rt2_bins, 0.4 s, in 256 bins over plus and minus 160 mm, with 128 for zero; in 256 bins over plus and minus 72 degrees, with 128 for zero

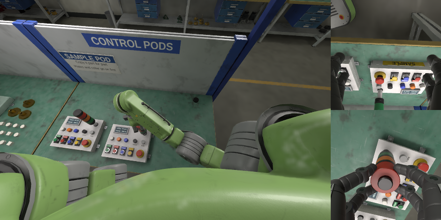R 341 98 231, 1 1 -100, -100 -4 -1, 24, tips 19 -21 145, 18 20 145, -18 20 145, -18 -21 145. L 149 576 183, 31 -9 -95, 28 96 0, 126, tips 18 74 147, 18 -74 147, -18 -74 147, -18 74 147. Base. Head -10 62. Camera 91 -8 839, 46 -8 -88, -18 -98 0

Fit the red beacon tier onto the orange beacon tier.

0 129 130 138 129 128 128 199 129 106 138 128 159 145 128 159 145 128 96 145 129 128 128 128 128 128 0 128 128 128 128 128 128 128 128 128 128 128 128 128 128 128 128 128
